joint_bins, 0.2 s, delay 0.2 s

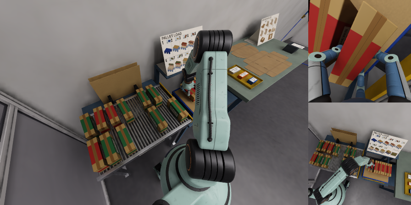R joints 38 48 96 -24 23 -105, 406 -397 39, 0 -28 -96, 0 96 -28, 53, tips 0 -50 147, 21 16 144, -20 17 144. Torso joints 306. Base. Head -31 55. Camera 32 172 748, 49 -30 -82, -52 -85 0

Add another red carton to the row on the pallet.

128 128 128 128 128 128 104 128 116 129 132 134 129 124 134 129 128 128 128 128 128 128
